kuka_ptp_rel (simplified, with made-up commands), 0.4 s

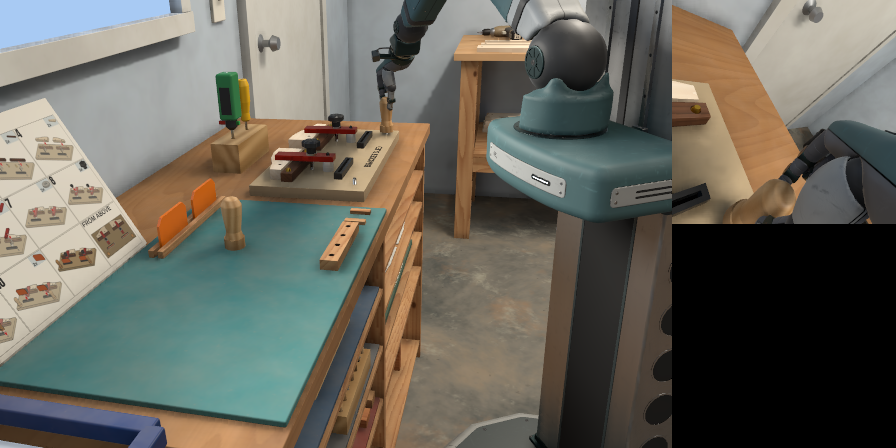R joints 89 52 74 14 0, 94 -725 908, 0 -4 -100, 1 -100 4, 16, tips 15 25 124, 15 68 125, 6 44 63. Torso joints 635. Base. Camera 671 857 1284, -24 -89 -39, -96 27 -3

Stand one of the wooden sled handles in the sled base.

PTP_REL {A1 0.01, A2 0.19, A3 0.10, A4 -0.31, A5 -0.01}
GRIP(1.1)
SET_thumb({thumb_x 0.6, thumb_y -1.2, thumb_z 0.7})
